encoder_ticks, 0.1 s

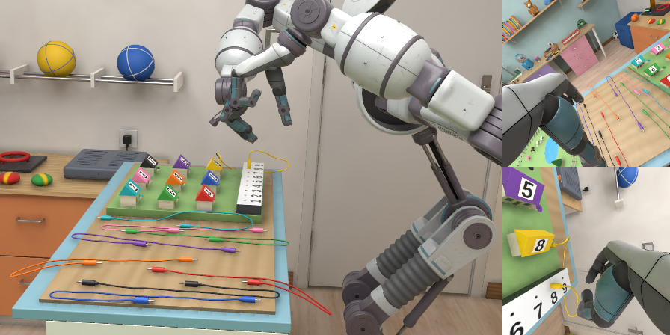R joints 145 25 -126 122 104 -109 133, 495 -176 164, -56 -32 -77, 51 -86 0, 6, tips 24 39 132, 27 75 134, 8 54 92. L joints -55 69 117 133 95 -79 25, 428 499 387, 0 0 -100, -100 0 0, 83, tips 21 14 152, 22 -125 154, 8 -55 93. Torso joints 397. Base. Camera 307 1909 688, 8 -96 -28, -99 -10 5
3693,2328,610,3434,3231,806,3557,6,24,39,132,27,75,134,8,54,92,1417,2834,3378,3566,3133,1146,2329,83,21,14,152,22,-125,154,8,-55,93,397,0,0,2048

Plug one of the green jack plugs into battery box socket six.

3720,2320,597,3435,3249,817,3545,7,24,39,133,26,77,135,8,54,92,1416,2834,3377,3566,3133,1146,2329,83,21,14,152,22,-130,153,8,-55,93,397,0,0,2048
